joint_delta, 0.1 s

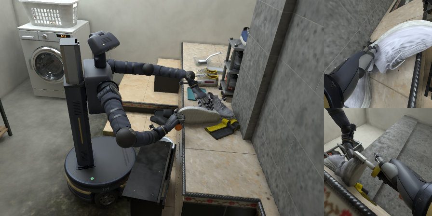R joints 37 85 -81 125 -82 -66 134, 494 -328 746, 97 5 -24, 23 18 96, 0, tips 65 96 78, 21 42 88, 5 38 83, -11 38 77, -29 42 68. L joints 86 -8 -79 36 102 -54 -31, 658 -170 721, 0 -16 -99, -38 91 -15, 30, tips 55 -104 75, 27 -144 97, 4 -154 101, -18 -145 98, -40 -123 85. Torso joints 401. Base. Camera -44 -1403 1564, 29 80 -53, 95 -30 6

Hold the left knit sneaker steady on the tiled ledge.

R501499501499503503498500t499499502i500499496m500500496r500500497l500500499 L502483493470498481492485t501500500i499513512m500501501r500500500l500500500 B500500500
